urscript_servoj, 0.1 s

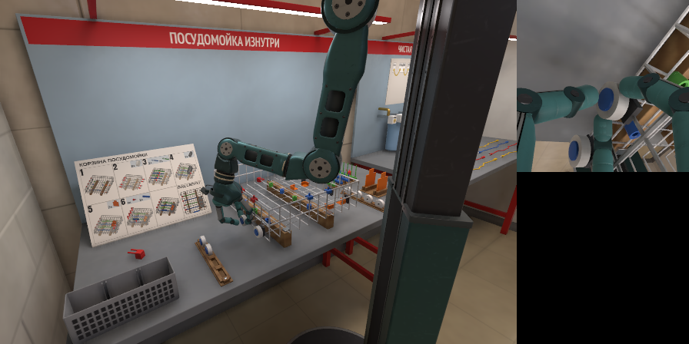R joints 6 1 101 16 -90 129, 371 -39 79, -24 -25 -94, -64 -68 34, 27, tips 0 -13 148, 22 13 152, -22 13 152. Torso joints 827. Base. Camera 105 633 505, 26 -90 -34, -96 -27 -4
servoj([0.1031, 0.0094, 1.7697, 0.2777, -1.5644, 2.2534])
rq_move(209)
set_thumb([0.000, -0.013, 0.148])
set_index([0.022, 0.013, 0.152])
set_middle([-0.022, 0.013, 0.152])
set_torso([0.827])
set_base([0.000, 0.000, 0.0000])

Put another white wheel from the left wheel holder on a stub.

servoj([0.1089, 0.0039, 1.7753, 0.2784, -1.5664, 2.2480])
rq_move(234)
set_thumb([0.000, -0.013, 0.147])
set_index([0.006, 0.004, 0.144])
set_middle([-0.006, 0.003, 0.145])
